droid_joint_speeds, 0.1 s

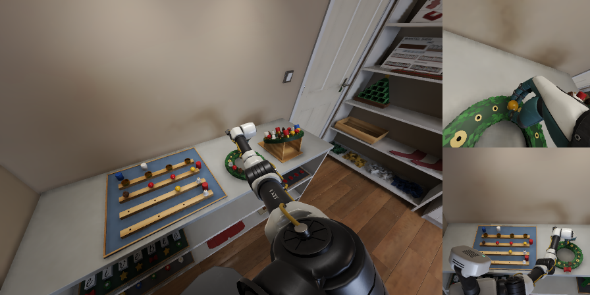R joints 46 38 41 17 -57 18, 540 -651 874, -1 3 -100, 73 -68 -3, 19, tips 14 28 124, 23 62 125, 6 62 126, -10 43 56, -22 41 51. Torso joints 359. Base. Camera 71 -64 1473, 58 -52 -63, -66 -75 2

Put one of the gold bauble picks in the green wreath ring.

[-0.05, 0.01, 0.00, 0.03, 0.04, 0.00, 0.95, 0.000, 0.000, 0.000, 0.000, 0.000, 0.000, 0.000, 0.000, 0.000, 0.000, 0.000, 0.000, 0.000, 0.000, 0.000, 0.000, 0.000, 0.000, 0.00]
